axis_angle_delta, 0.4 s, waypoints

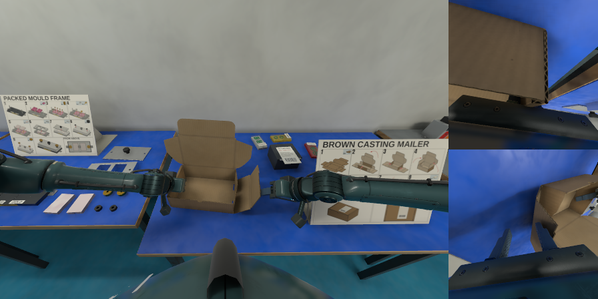R 418 -149 80, 40 49 -77, -13 87 48, 50. L 499 194 30, 60 -6 -80, 11 99 1, 9. Base. Head 0 40. Camera 111 0 546, 77 0 -64, 0 -100 0

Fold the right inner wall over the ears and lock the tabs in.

right position: 3.9 5.7 1.8; rotation: 0.80 -0.24 0.55 0.3; gripper: 5.0
left position: 0.1 0.1 -1.4; rotation: 0.04 -0.97 0.22 1.2; gripper: 0.8
head: -0.1 0.0
